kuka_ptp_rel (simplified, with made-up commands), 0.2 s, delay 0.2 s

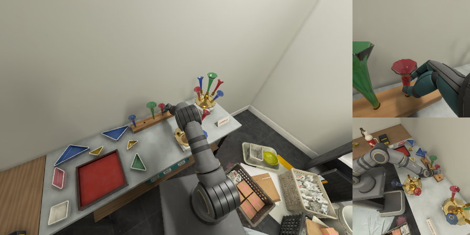R joints -10 61 -13 78 -53 -28 109, 697 123 81, 25 66 -71, 93 -36 0, 6, tips 13 26 104, 13 52 105, 5 37 56. Torso joints 580. Camera 38 181 769, 63 -16 -76, -21 -98 3

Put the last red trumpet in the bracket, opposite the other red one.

PTP_REL {A1 1.69, A2 -4.01, A3 1.38, A4 2.02, A5 -6.44, A6 0.12, A7 4.31}
GRIP(0.0)
